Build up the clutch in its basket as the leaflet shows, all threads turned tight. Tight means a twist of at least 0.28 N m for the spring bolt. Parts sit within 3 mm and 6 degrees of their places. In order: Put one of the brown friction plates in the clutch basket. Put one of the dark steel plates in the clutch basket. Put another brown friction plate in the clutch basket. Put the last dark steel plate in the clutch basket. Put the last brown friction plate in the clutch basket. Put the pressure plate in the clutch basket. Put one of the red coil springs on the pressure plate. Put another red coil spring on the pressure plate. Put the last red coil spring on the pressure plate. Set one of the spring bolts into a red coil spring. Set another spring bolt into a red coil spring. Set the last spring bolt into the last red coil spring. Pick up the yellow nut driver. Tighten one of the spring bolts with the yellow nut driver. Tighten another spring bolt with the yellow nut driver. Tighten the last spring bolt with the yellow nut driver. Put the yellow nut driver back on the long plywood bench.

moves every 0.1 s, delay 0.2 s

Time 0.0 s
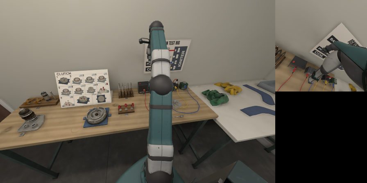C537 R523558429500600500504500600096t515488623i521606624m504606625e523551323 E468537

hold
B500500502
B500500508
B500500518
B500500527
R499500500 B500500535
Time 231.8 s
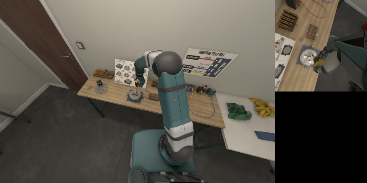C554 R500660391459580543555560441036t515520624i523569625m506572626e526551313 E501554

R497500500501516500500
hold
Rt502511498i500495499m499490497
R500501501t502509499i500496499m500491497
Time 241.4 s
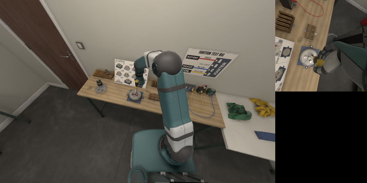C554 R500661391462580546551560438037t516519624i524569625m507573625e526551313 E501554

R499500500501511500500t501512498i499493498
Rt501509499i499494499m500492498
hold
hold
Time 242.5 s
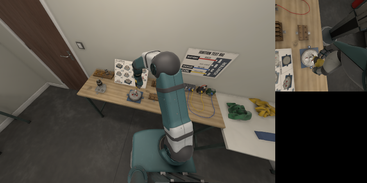C554 R500661391471580553538560430049t516513624i524576625m506579625e525551313 E501554

R502500501500484500500i500504500
R503500501500475500500
R503499503500467500500
R503499504500459500500
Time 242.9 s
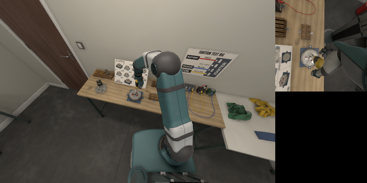C554 R500661391460580545553560440067t515506624i524588626m507587625e526551313 E501554

R502500505500453500500
R502500505500451500500
R501500505501451500500
R500500505501450500500
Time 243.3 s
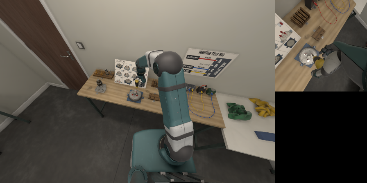C554 R500660392441580510579560486067t515506624i524588626m507587625e528552315 E501554

R498500505500449500500
R497500505500448500500
R497500505500448500500
R496499504500447500500
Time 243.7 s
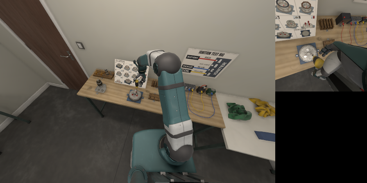C554 R500661392450580467567560544067t515506624i524588626m507587625e529556319 E501554

R495500503500447500500
R494500502500446500500
R494500501501445500500
R494500499500445500500
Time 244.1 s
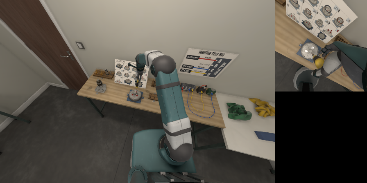C554 R500660393489580441515560578067t515506624i524588626m507587625e526562324 E501554

R494500498500445500500
R495500497500444500500
R496500496500444500500
R496500494500444500500
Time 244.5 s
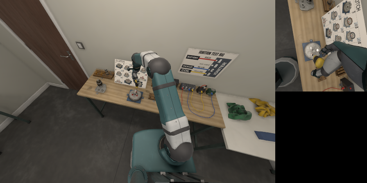C554 R499660392536580452452560564067t515506624i524588626m507587625e523565324 E501554

R497500494500444500500
R499499494500445500500
R500500494500445500500
R502500494500446500500
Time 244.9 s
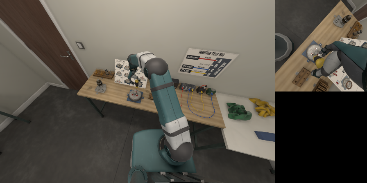C554 R499660392560580494420560508067t515506624i524588626m507587625e520562322 E501554

R503500494500446500500
R503499495500447500500
R504500496500448500500
R505500497500448500500
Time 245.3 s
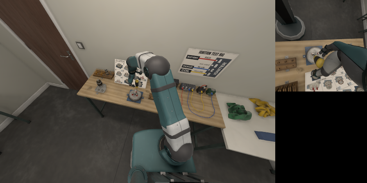C554 R499660391545580540439560448067t515506624i524588626m507587625e520557317 E501554

R505499498499450500500
R505500499499455500500
R504500500500461500500
R503500500500470500500
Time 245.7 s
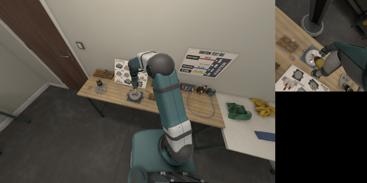C554 R499660391508580560490560421067t515506624i524588626m507587625e522553314 E501554

R503499500500479500500
R502500500500489500500
R501500500500496500500
R500500500
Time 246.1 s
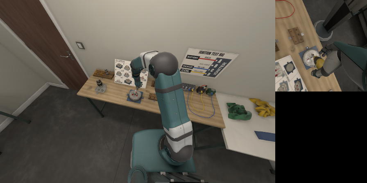C554 R500660391487580559516560422067t515506624i524588626m507587625e524551313 E501554

hold
Rt500506500i500496500m500495500
hold
R500500500500501500500t500506500i500496500m500495500
Rt500505500i500495500m500495500
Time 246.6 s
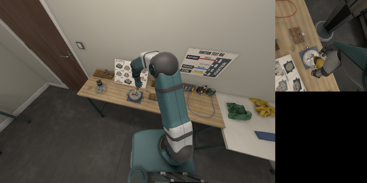C554 R500660391487580559517560422061t515509624i524585626m506585625e524551313 E501554

Rt500504500i500495500m500495500
R500500500500501500500t500504500i500495500m500495500
Rt500504500i500495500m500495500
Rt500504500i500495500m500495500
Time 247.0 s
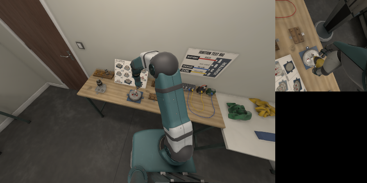C554 R500660391488580559516560422050t515515624i524580626m506579626e524551313 E501554

Rt500504500i500494500m500495500
R500500500500501500500t500499500i500494500m500499500
Ri500494500
Rt500501500i500499500m500498499
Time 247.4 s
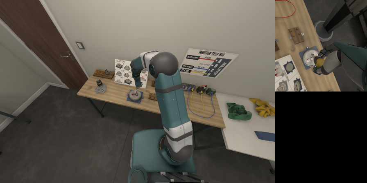C554 R500660391488580559516560422042t515517624i524573626m506575626e524551313 E501554

R500500500500502500500t501516498i499494499m500492498
R499500500500508500500t502529494i498488497m499487496
R498500500500516500500t503536489i498483495m499482494
R497501501501526500500m499481493
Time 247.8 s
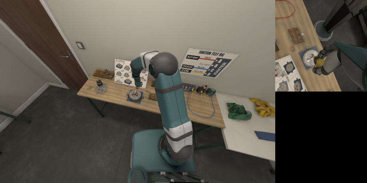C554 R500661391490580559513560421039t515518624i524571626m506574625e523552313 E501554

R496501502501535500500i498481494m500478492
R495501503502543500500
R495501505502548500500
R495501506503551501500
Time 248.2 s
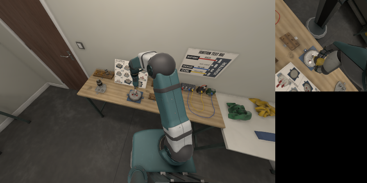C554 R499660390516581556480559422035t516523624i525570625m506575626e521554315 E501554

R497501507503553501500
R498501507502553501500
R500501508502554500500
R502501508501555500500
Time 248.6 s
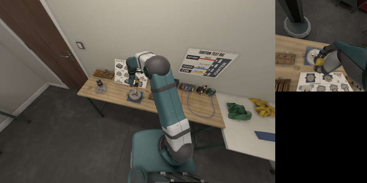C554 R498660391552580531432560458036t515522624i525570625m507575626e519559319 E501554

R503501507501555500500
R505501506501555500500
R506501505500556500500
R507501504499557500500
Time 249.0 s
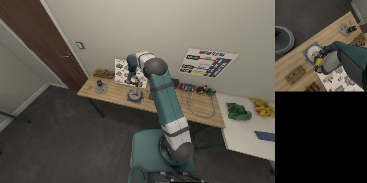C554 R498660392558580485423560521036t515522624i525570625m507575626e520563323 E501554

R508501503498557500500
R508501501498556500500
R508501500498556500500
R508501498498556500500
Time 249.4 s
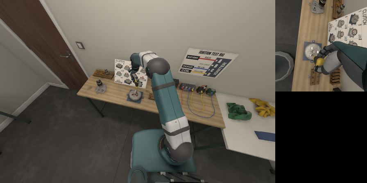C554 R499661393527581448463559572035t515522624i525570625m507575626e524563324 E501554

R508501497497555500500
R507501496497555500500t505530491
R506501495497555500500
R505501493497554500500
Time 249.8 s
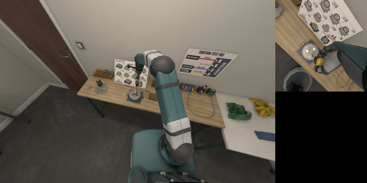C554 R500661393479581445527559577035t514523623i525570625m507575626e527559322 E501554

R504501492497553500500
R502501492497552500500t506531490i496481494
R500501493498551500500
R499501493498551500500
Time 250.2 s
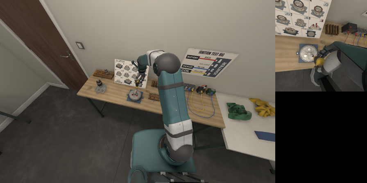C554 R501661392445580476572560535036t514522624i525570625m507575626e529554318 E501554

R498501493498551500500
R496501493499550500500
R495501494500549500500
R495501496500544500500
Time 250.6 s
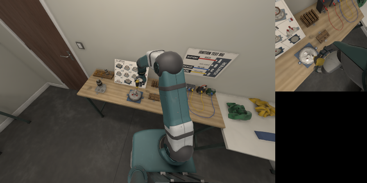C554 R501661391443580519576560475036t514522624i525570625m507575626e528551314 E501554

R495501498501538500500
R496501499501530500500t508531490
R496501500502522500500
R497501501502512501500
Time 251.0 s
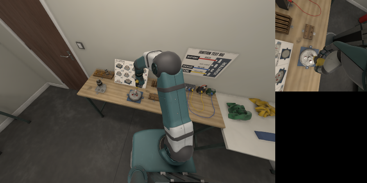C554 R500661391464581547548559435035t513522624i525570625m507575626e525551313 E501554

R499501501502505501500
hold
Rt509531490
hold
